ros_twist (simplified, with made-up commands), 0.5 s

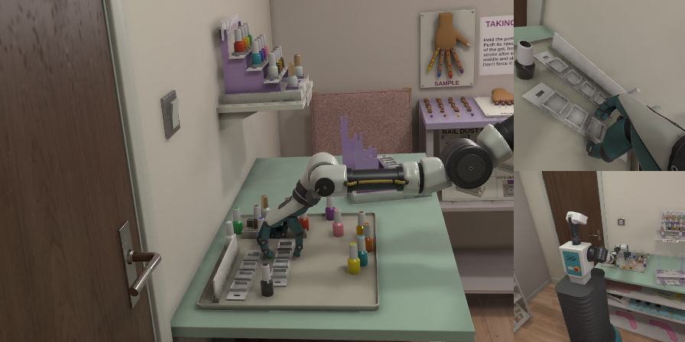R 707 -150 20, 0 0 -100, 100 2 0, 49, tips 15 15 124, 24 79 125, 7 79 126, -10 40 66, -22 39 59. Base. Camera 486 1245 691, 18 -93 -31, -98 -16 -8

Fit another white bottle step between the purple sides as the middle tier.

twist: {linear: {x: 0.000, y: -0.001, z: -0.001}, angular: {x: 0.00, y: 0.00, z: 0.00}}
gripper: {position: 0.038}
thumb: {thumb_x: 0.000, thumb_y: 0.012, thumb_z: 0.000}
index: {index_x: 0.000, index_y: -0.012, index_z: 0.000}
middle: {middle_x: 0.000, middle_y: -0.013, middle_z: 0.000}
ring: {ring_x: 0.000, ring_y: 0.000, ring_z: 0.000}
little: {little_x: 0.000, little_y: 0.000, little_z: 0.000}
cmd_vel: {linear: {x: 0.000, y: 0.000}, angular: {z: 0.000}}
